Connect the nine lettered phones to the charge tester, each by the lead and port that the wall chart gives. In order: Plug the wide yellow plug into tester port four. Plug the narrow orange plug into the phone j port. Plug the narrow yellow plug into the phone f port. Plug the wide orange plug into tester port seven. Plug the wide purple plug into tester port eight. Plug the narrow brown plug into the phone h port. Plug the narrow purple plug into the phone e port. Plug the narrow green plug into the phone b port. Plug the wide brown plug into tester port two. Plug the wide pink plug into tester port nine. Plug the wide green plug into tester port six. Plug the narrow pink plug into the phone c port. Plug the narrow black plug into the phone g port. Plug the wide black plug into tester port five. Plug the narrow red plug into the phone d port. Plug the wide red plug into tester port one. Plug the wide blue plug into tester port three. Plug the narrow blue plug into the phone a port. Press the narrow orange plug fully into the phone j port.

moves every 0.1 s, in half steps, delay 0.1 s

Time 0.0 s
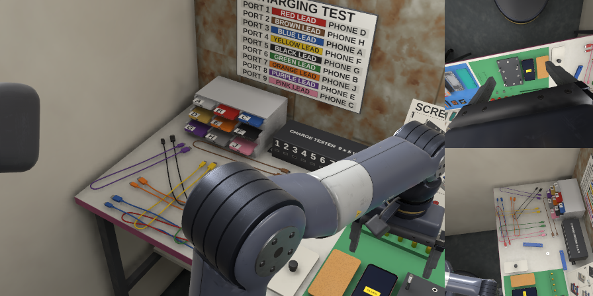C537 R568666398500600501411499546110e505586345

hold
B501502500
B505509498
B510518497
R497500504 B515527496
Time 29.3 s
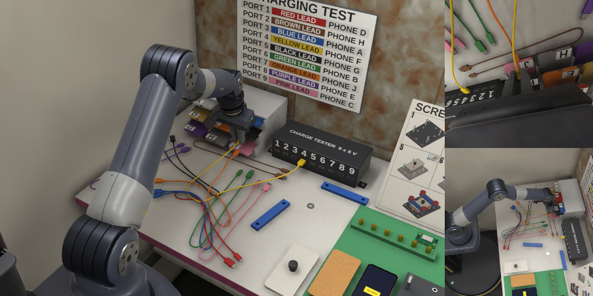C537 R509725558513597520416500555011e473621482

hold
hold
hold
hold
hold
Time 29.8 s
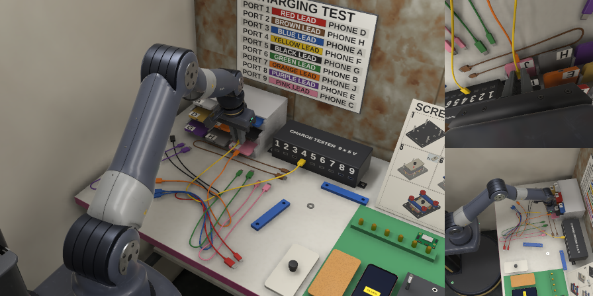C537 R509725558513597520416501555011e473621481

R498498498
R495498493
R495498491
hold
hold
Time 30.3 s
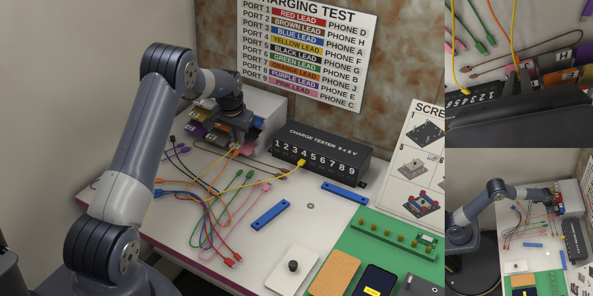C537 R508725557514597520416501555011e472620481

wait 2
R500498498502500500500
R500496500504500499500
R502496500506500499500
R503496504
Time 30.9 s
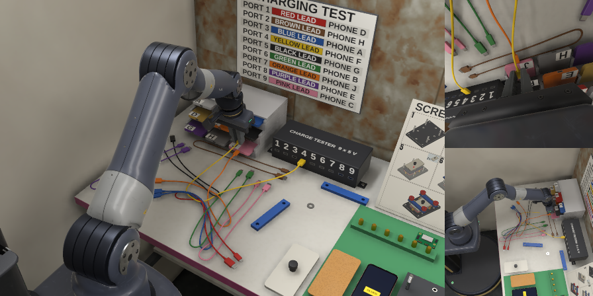C537 R508725558514596523416500555011e472619480

R507498507
R507498507
R509498509
R511498511
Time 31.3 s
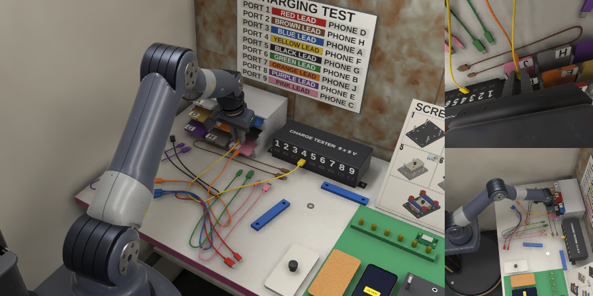C537 R509725559513597522416499555011e473621481

R512498516
R514500516
R511500511
R507500507
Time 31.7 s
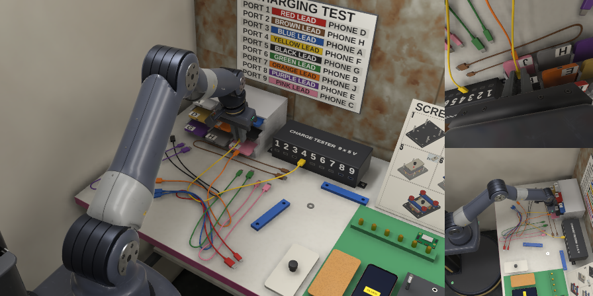C537 R509725560513597521416499554011e473622482

R505500505
R502500500
R502498498
hold
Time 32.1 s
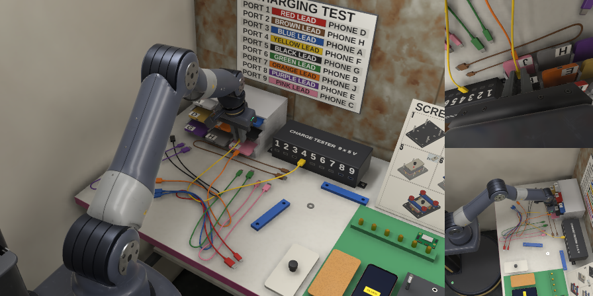C537 R509725560514596523416499555011e473621481

R502498500500500498500
hold
R500498498500500500500
hold
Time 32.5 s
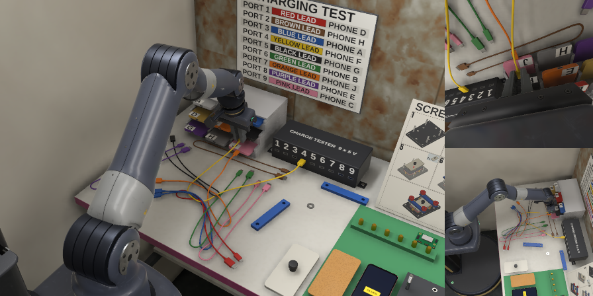C537 R509725560514597522416500555011e473621481

hold
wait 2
R500498498500500500510
R500498498500500500505
hold
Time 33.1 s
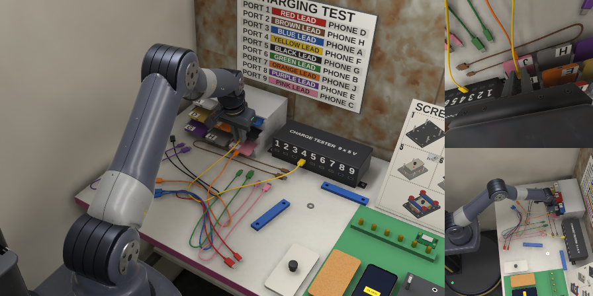C537 R509725560514597522416499555020e473621481

hold
R499488496502500498500
R497472496
R479464487500488500500
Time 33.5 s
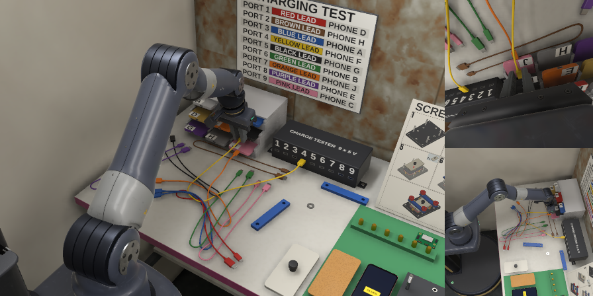C537 R509723559515596523416500555016e472619480

R454468478500466500500
R437480472500448500507
R435496471500442500500
R439506472500440502500
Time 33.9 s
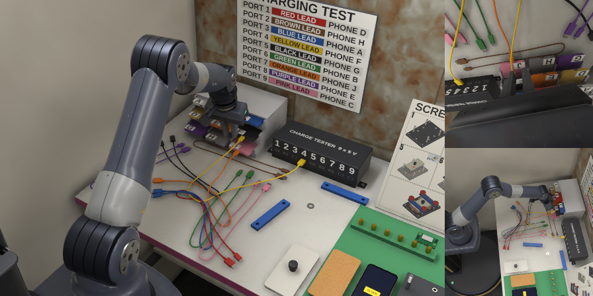C537 R499718555508596526404500529021e468611475

R443510472500438502500
R447508475500438500500
R449510475500440500500
R449510475500440502500
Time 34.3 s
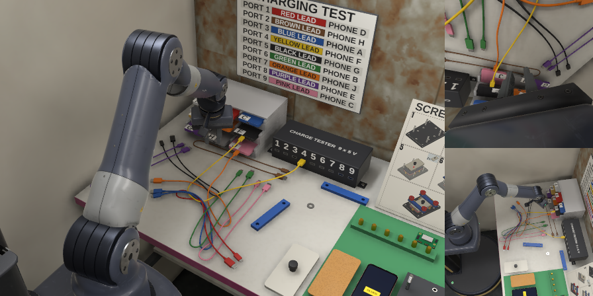C537 R487720550496596527401500483023e465609473

R449510473498438502500
R451510473500438500500
R451510473500438500500
R451510473500440500500
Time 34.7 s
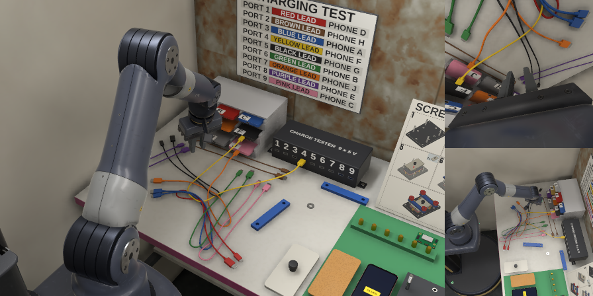C537 R475723544484596522420500440023e464608473

R451510473500440500500
R449510471500440500500
R448512469500440502500
R442512468500440502500
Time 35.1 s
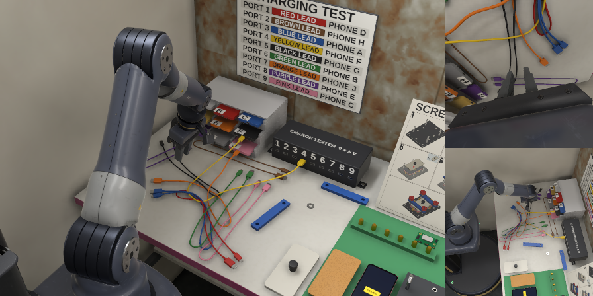C537 R464725539476596512455500411023e460608474

R438510466500440500500
R444512468500452500500
R461518477500472500500
R479518487500488500500
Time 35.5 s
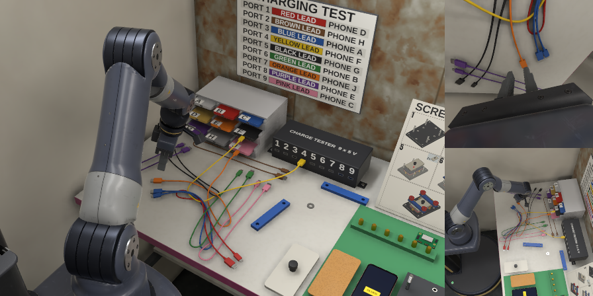C537 R452728532473596502493500400023e455609475

R493508493
hold
hold
hold
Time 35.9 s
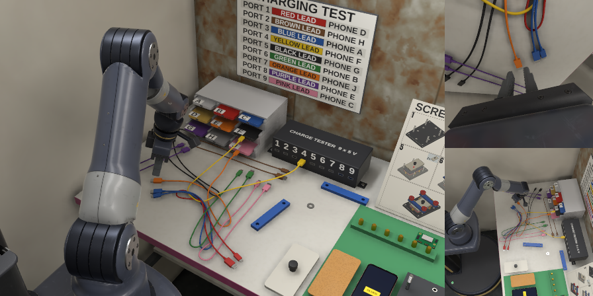C537 R450730531473596501496500400023e455609476

hold
hold
hold
R502498500
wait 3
R500518498
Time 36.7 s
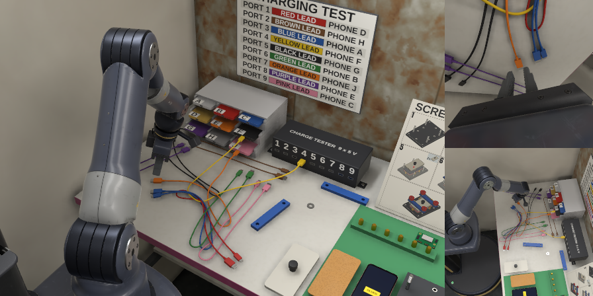C537 R450730531473596501496500400023e455609476

R502534498
R502536498
R502530500500498500500
R500522498
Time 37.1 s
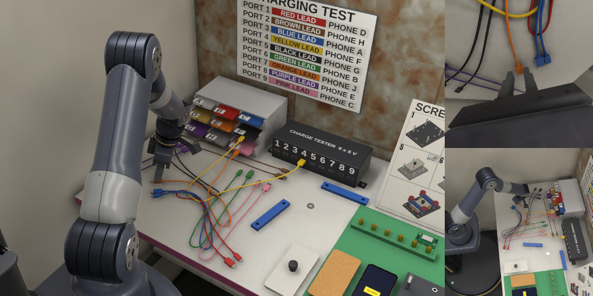C537 R450738531473596501496500400023e456613480

R500516498
hold
hold
R500500498500500500477
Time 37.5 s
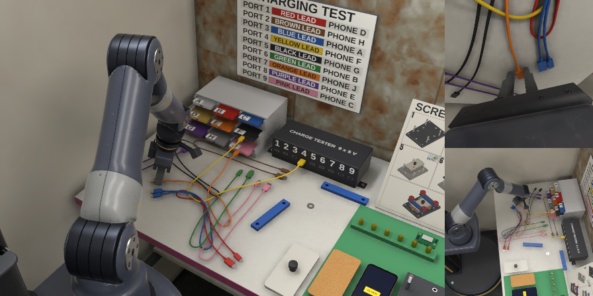C537 R450740531473596501496500400023e456615481

hold
hold
hold
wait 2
R507482495
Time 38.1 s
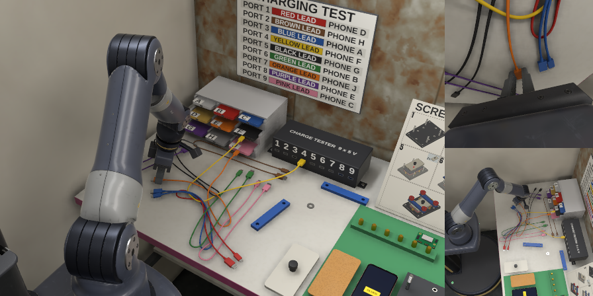C537 R450740532473596501496500400015e456615481

R519462494500504500500
R547448496500518500500
R573446495500530500500
R592456494500540500500
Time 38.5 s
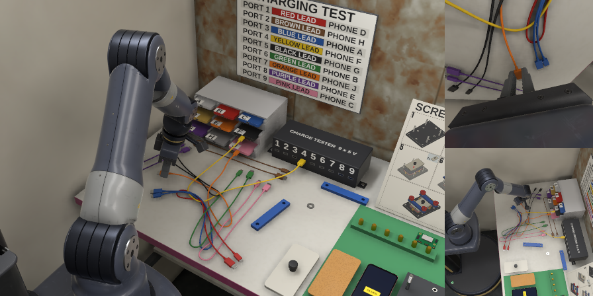C537 R460730531474596504484500401015e460609475

R602468493500548500500
R607476496500552500500
R610480494500556500500
R612484494500560498500
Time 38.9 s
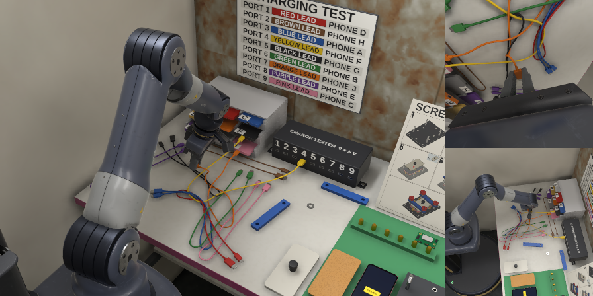C537 R483724530476596514447499415015e470607468

R608486494500562498500
R608486494500562500500
R610484494500564500500
R610486494500566498500
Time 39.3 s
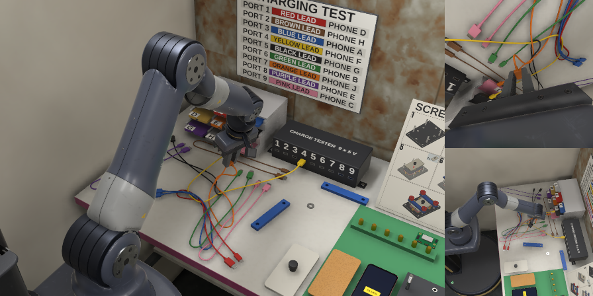C537 R508721529485596523414499450015e479608464

R608486492500564498500
R608486492500562498500
R608488492500562498500
R612492490500560498500
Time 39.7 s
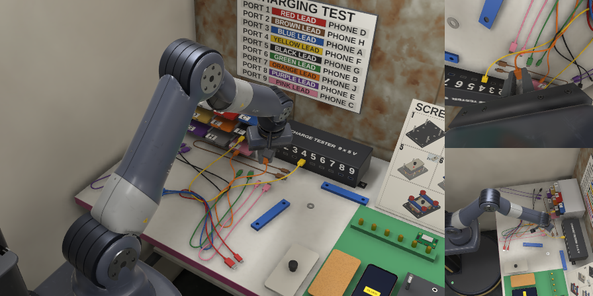C537 R532719528498596527400499496015e487611462

R612496490500558498500
R610506490500556498500
R606520490500552498500
R592542492500544498500
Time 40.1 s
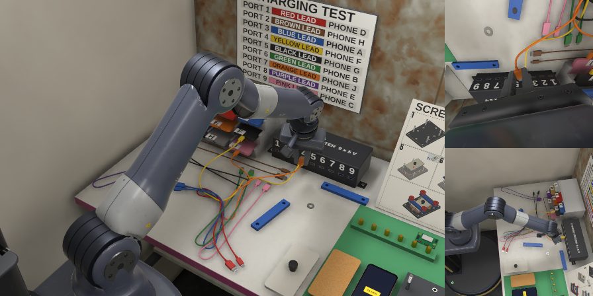C537 R556721526510596525407499537015e497619462

R577558496500538498500
R554556501500524498500
R532542504502512498500
R512520504
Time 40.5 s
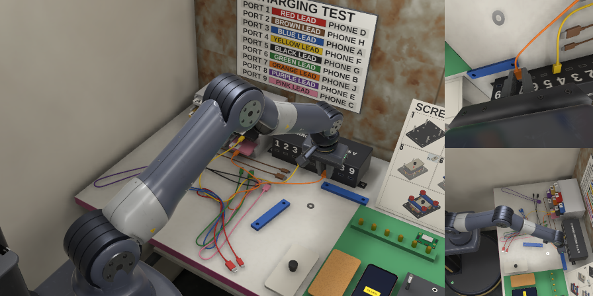C537 R569732526515596523416499555015e504631465

R502504500500500500500
R500498500
hold
hold
